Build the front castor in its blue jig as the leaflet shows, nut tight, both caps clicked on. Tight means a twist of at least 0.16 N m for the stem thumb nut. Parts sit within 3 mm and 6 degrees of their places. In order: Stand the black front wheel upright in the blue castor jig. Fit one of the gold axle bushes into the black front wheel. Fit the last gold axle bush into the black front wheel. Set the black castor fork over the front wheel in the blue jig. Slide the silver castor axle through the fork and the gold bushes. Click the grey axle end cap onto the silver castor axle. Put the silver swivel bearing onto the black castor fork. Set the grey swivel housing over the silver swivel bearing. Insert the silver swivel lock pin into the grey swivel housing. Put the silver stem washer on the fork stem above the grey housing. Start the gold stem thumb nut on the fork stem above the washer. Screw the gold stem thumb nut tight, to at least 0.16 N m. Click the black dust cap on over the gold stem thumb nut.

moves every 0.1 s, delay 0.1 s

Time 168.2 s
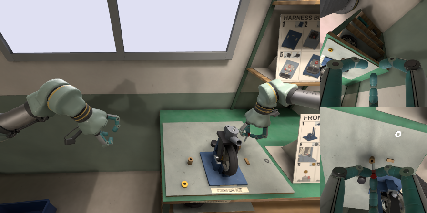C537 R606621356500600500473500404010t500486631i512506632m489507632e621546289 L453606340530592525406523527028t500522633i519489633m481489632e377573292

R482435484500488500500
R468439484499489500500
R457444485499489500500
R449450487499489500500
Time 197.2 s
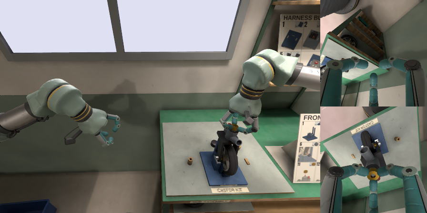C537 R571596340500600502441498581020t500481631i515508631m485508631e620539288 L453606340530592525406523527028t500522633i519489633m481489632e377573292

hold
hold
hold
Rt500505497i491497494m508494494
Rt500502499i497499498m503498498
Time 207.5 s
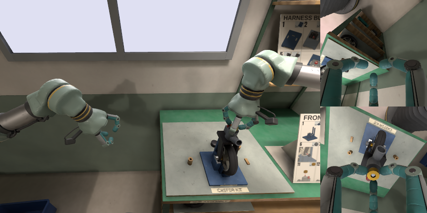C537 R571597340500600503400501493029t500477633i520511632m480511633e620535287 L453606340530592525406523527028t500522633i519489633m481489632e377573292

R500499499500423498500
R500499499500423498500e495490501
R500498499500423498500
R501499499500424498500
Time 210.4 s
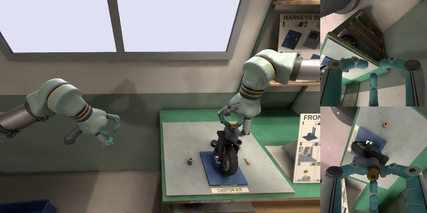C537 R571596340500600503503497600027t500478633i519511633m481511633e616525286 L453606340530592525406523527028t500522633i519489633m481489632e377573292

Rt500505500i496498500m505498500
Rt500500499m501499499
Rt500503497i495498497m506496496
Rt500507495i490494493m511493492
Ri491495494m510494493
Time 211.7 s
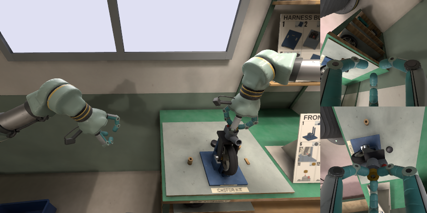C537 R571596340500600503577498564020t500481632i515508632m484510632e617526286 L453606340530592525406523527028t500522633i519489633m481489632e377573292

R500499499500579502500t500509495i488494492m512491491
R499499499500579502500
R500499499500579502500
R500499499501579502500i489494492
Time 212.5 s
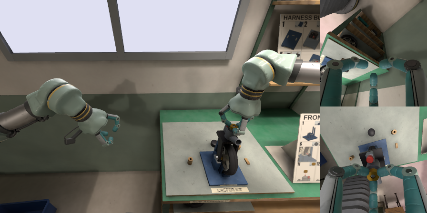C537 R571597340500600503556502418020t500481632i515509631m484509632e618529287 L453606340530592525406523527028t500522633i519489633m481489632e377573293

R500499499500579502500
R500499499500579502500
R500499499501579502500
R500499499501579502500
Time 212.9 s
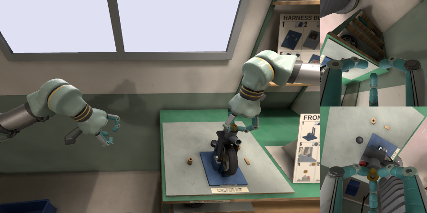C537 R571597340500600502477502403020t500481632i514509631m484509632e619531287 L453606340530592525406523527028t500522633i519489633m481489632e377573293

R500499499501579502500
R500499499500579502500e499506503
R500499499500579502500
R500499499500579502500i490493493
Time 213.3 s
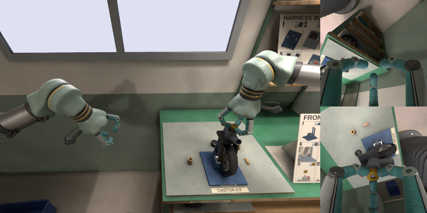C537 R571597340500600502413501451020t500481632i514509631m484508632e619533287 L453606340530592525406523527028t500522633i519489633m481489632e377573293

R500499499501579502500
R500499499501579502500
R500499499501579502500
R500499499500574502500
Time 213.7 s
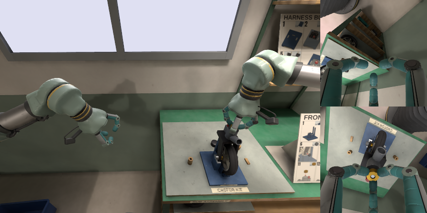C537 R571596340500600503405500531020t500481632i515508631m484508632e620536288 L453606340530592525406523527028t500522633i519489633m481489632e377573292

R500499499500565502500
R501498499500549501500
R500498499500530501500
Rt500506496i494495496m509495494
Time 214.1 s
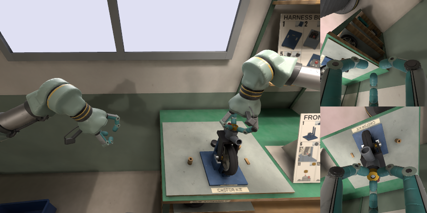C537 R571597340501600502438499579020t500481632i515508631m484509632e620538288 L453606340530592525406523527028t500522633i519489633m481489632e377573292

hold
hold
R500499498m509495495
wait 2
Rt500503498i497497498m504497497
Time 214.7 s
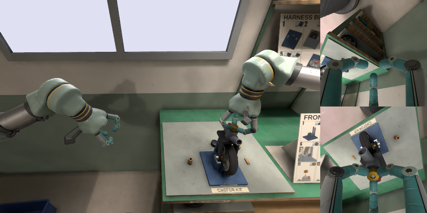C537 R571597340500600502442498582021t500480632i515508632m484509632e620539288 L453606340530592525406523527028t500522633i519489633m481489632e377573292

Rt500500501i499500500m500499500
Rt500499500i501501500m499501500
Rt500497500i502501500m498502500
Rm498501499
Ri502501500
Ri502501500m499501500
Ri502502500m499501500
R500498499500488500500
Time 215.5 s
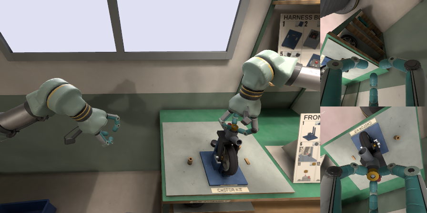C537 R571597340500600502442498582028t500477632i519510632m481511632e620539288 L453606340530592525406523527028t500522633i519489633m481489632e377573292

R500498499500467499500i501501501
R500498499500446499500m499500501
R500499499500432498500e497490500
R500499498500427498500
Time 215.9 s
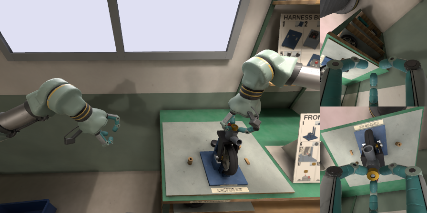C537 R571596340500600502413499549029t500477632i520511633m480511633e620537288 L453606340530592525406523527028t500522633i519489633m481489632e377573292

R500499498500425498500
R500498498500424498500
R500499499500423498500
R501499499500423498500
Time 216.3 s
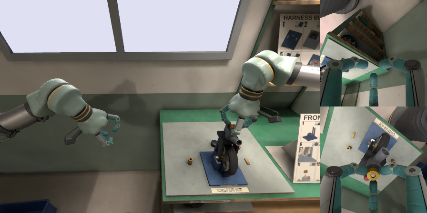C537 R571597340501600502404501473030t500477632i520511633m480511633e619534287 L453606340530592525406523527028t500522633i519489633m481489632e377573292

R500499499500423498500
R501499498500424498500
R500498499500424498500e496491500
R500498499500424498500
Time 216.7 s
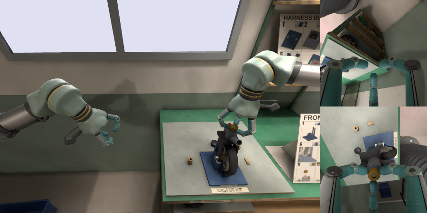C537 R571597340500600503453503412030t500477632i520511633m480511633e619532287 L453606340530592525406523527028t500522633i519489633m481489632e377573292

R500498499500423498500
R500499499500423498500
R500499498500423498500
R500499498500424498500
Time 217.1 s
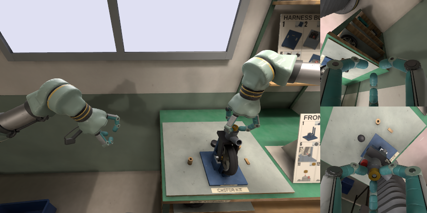C537 R571597340500600503532503405030t500477632i520511633m480511633e618530287 L453606340530592525406523527028t500522633i519489633m481489632e377573292

R500499498500424498500
R500498499499424498500
R500499499500423498500
R501499499500423498500
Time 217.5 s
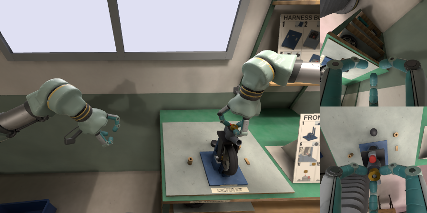C537 R571597340500600503590501457030t500477632i520511633m480511633e617528286 L453606340530592525406523527028t500522633i519489633m481489632e377573292

R501499499500423498500e496494501
R501499498500424498500
R500498498500424498500
R500498499500424498500
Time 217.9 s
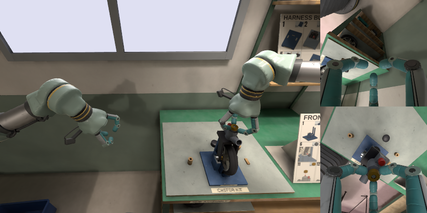C537 R571597340500600503594499535030t500477632i520511633m480511633e617527286 L453606340530592525406523527028t500522633i519489633m481489632e377573292

R500499499499423498500
R500499499499423498500
R500499499500423498500
R500499499500436498500
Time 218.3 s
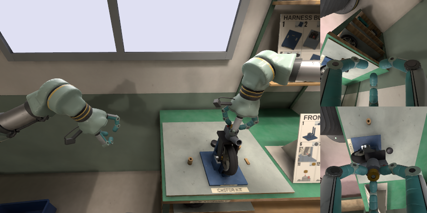C537 R571597340500600502539498592030t500477632i520511633m480511633e616525286 L453606340530592525406523527028t500522633i519489633m481489632e377573292

R500499499500457499500
hold
hold
hold
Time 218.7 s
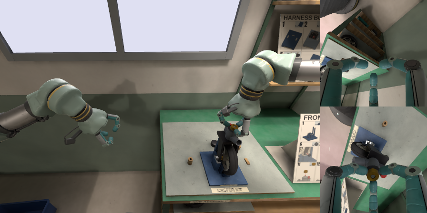C537 R571597340500600503503497600030t500477632i520511633m480511633e616525286 L453606340530592525406523527028t500522633i519489633m481489632e377573292

hold
hold
Rt500505501i495498500m505498500
hold
Rt500505500i495497500m505498500
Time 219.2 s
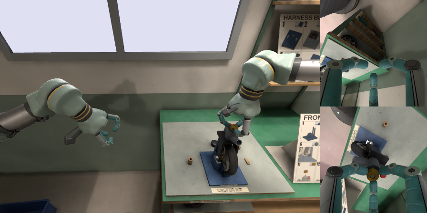C537 R571597340500600502503498600024t500480633i517510633m482510633e616525286 L453606340530592525406523527028t500522633i519489633m481489632e377573292

Rt500501498i498499498m503498498
Rt500504496i494496495m507495494
Rt500508494i489493491m512492490
R500498498500512500500t500510494i488493491m513492490
R500498498501534501500i489494493m512492492
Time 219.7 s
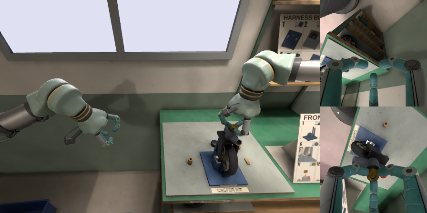C537 R571597340500600502503498600020t500480632i515509631m484509632e616525286 L453606340530592525406523527028t500522633i519489633m481489632e377573292

R500497498501556501500t500506497i493496496m508494495e498500502
R500498499501569502500
R500498499500575502500
R500498499500578502500t500507496i491495495m509493494
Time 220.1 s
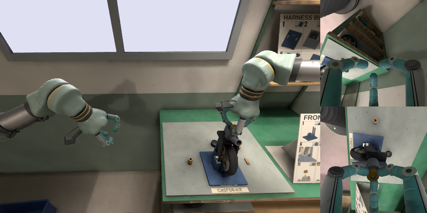C537 R571597340500600503554498584020t500480632i515508632m484510632e616526286 L453606340530592525406523527028t500522633i519489633m481489632e377573292

R500498499500579502500t500508495i490495493m510492493
R500498498501579502500t500509494i489494492m511491491
R500498498501579502500m511491492
R500498498501579502500
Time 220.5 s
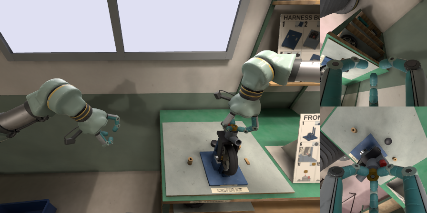C537 R571597340500600502599499517020t500480632i515508632m485510632e617527286 L453606340530592525406523527028t500522633i519489633m481489632e377573292

R500498499501579502500e499504503
R500498499500579502500
R500498499500579502500
R499498499500579502500
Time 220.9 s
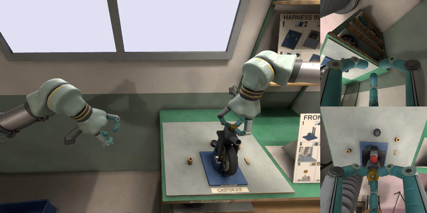C537 R571597340500600502579501439020t500480632i515508631m485510632e617529286 L453606340530592525406523527028t500522633i519489633m481489632e377573292

R500498499501579502500
R500498499501579502500i489495493m510490492
R500498499501579502500
R500499499501579502500
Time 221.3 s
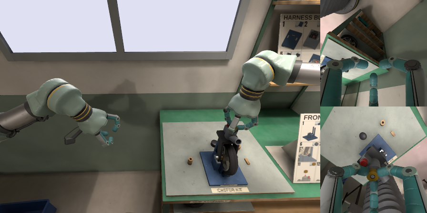C537 R571597340500600502508502400020t500480632i514508631m484510632e618531287 L453606340530592525406523527028t500522633i519489633m481489632e377573292

R500498499500579502500e499504503
R500499499500579502500
R500498499500579502500
R499498499501579502500
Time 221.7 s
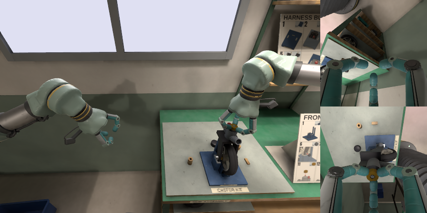C537 R571597340500600502432502427020t500480632i514508631m484509632e619532287 L453606340530592525406523527028t500522633i519489633m481489632e377573292

R500498499501579502500
R500498498501579502500
R500499498500579502500
R500499498500579502500
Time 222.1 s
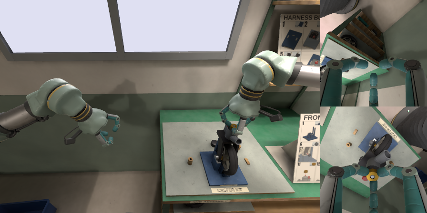C537 R571597340500600503400500501020t500480632i514508631m484509632e620535287 L453606340530592525406523527028t500522633i519489633m481489632e377573292

R500498499500574502500i490495494m511489491
R500498499500565502500
R500498499501549501500
hold
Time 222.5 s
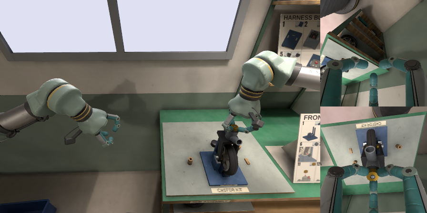C537 R571597340500600502428499569020t500480632i514508631m484509632e620538288 L453606340530592525406523527028t500522633i519489633m481489632e377573292

hold
hold
R500498499500502500500
hold
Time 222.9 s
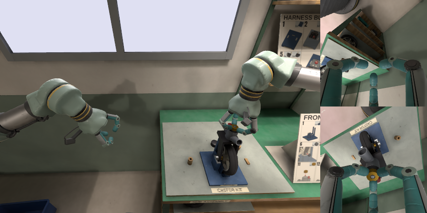C537 R571597340501600503441498581020t500480632i514508631m483509632e620539288 L453606340530592525406523527028t500522633i519489633m481489632e377573292

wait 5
R500497499
hold
hold
Rt500505497i495497497m506494496
Rt500501500i499500500m501500500
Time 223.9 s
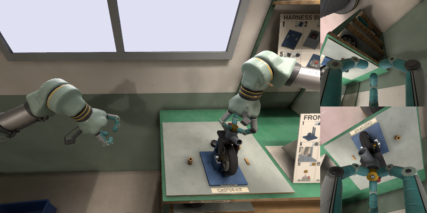C537 R571597340501600502442499581020t500480632i514508631m483509632e620539288 L453606340530592525406523527028t500522633i519489633m481489632e377573292

Rt500499500i501501500m499501500
R500498498t500497500i502501500m498501500
Ri502501499m498501499
Rt500498499
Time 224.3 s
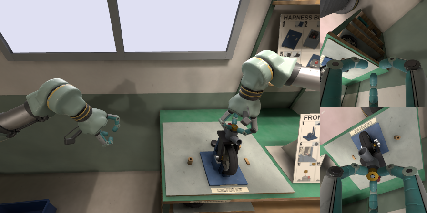C537 R571597340501600503442498581025t500477633i516509632m482510633e620538288 L453606340530592525406523527028t500522633i519489633m481489632e377573292

hold
Rt500501500i503501501m499501500
R500499498500488500500t500501501
R500499498500467500500i502501501
R500499499500447499500e497491500
